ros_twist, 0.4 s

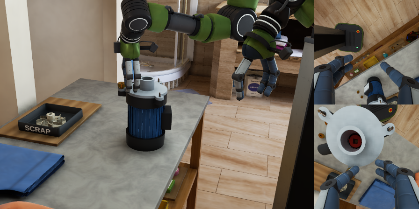R 473 -312 219, 0 0 -100, 23 97 0, 36, tips 0 -26 145, 12 28 147, -12 28 147. L 304 27 284, 0 0 -100, 100 2 0, 63, tips 0 41 145, 12 -39 146, -12 -40 146. Base. Camera 951 617 588, -49 -78 -38, -86 52 4

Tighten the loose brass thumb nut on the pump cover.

right_twist: {linear: {x: 0.043, y: -0.025, z: -0.002}, angular: {x: 0.00, y: 0.00, z: 0.00}}
right_gripper: {position: 0.039}
right_thumb: {thumb_x: 0.000, thumb_y: -0.007, thumb_z: 0.001}
right_index: {index_x: 0.000, index_y: 0.000, index_z: 0.000}
right_middle: {middle_x: 0.000, middle_y: 0.000, middle_z: 0.000}
left_twist: {linear: {x: 0.002, y: 0.001, z: -0.001}, angular: {x: 0.00, y: 0.00, z: 0.00}}
left_gripper: {position: 0.064}
left_thumb: {thumb_x: 0.000, thumb_y: 0.000, thumb_z: 0.000}
left_index: {index_x: 0.000, index_y: 0.000, index_z: 0.000}
left_middle: {middle_x: 0.000, middle_y: 0.000, middle_z: 0.000}
cmd_vel: {linear: {x: 0.000, y: 0.000}, angular: {z: 0.000}}
